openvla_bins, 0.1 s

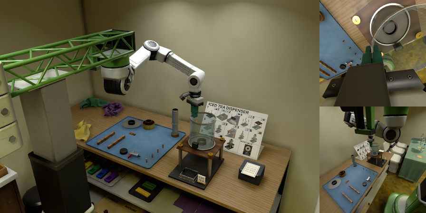R 208 50 1665, 2 91 42, 60 33 -73, 6. Base. Camera 1073, -2 -91 -42

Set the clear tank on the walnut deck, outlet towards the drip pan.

128 128 128 128 128 128 57 128 128 128
